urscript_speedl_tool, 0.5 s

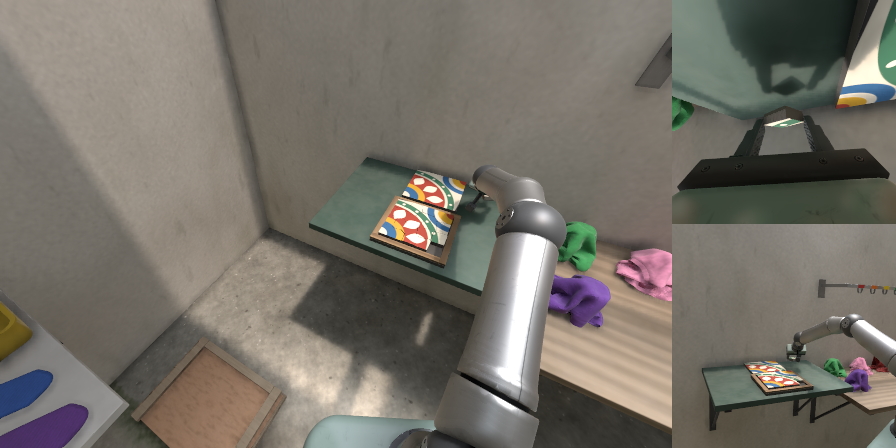R 549 606 780, 51 66 55, -72 -1 69, 56. Camera 665, 0 70 72, 100 0 0

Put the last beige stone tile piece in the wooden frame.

speedl(in_tool([0.136, -0.046, -0.148, 0.39, -0.01, 0.35]), a=5)
rq_move(142)
